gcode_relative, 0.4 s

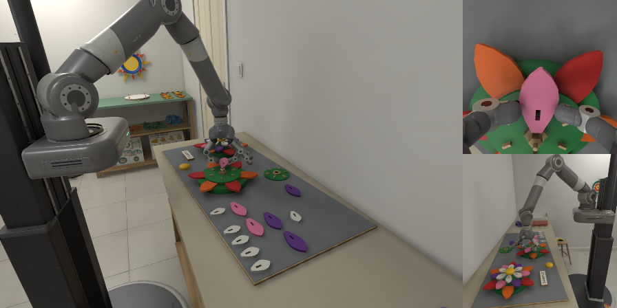R 503 288 70, 1 -10 -99, 98 -21 4, 36, tips 0 -33 158, 30 119 162, 0 27 160, -30 114 165. Base. Camera 362 -762 563, 15 91 -39, 98 -18 -3

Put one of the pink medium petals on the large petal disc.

G91 G1 X0.1 Y-1.3 Z-5.3 A0.0 B0.0 C-0.5 S21.1
